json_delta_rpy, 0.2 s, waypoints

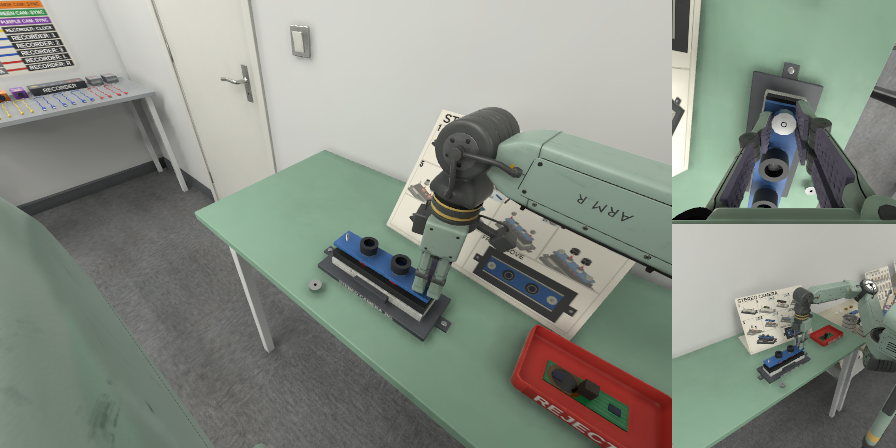R 561 123 95, 0 0 -100, -99 -17 0, 25. Base. Camera 222 54 476, 59 49 -64, 63 -77 0

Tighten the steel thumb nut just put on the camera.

{"arm": {"position": {"x": -0.2, "y": 0.5, "z": 0.0}, "rotation": {"roll": 0.0, "pitch": 0.1, "yaw": -2.1}, "grip": 0.14}, "base": {"forward": -0.1, "left": 0.0, "turn_left": 0.0}}
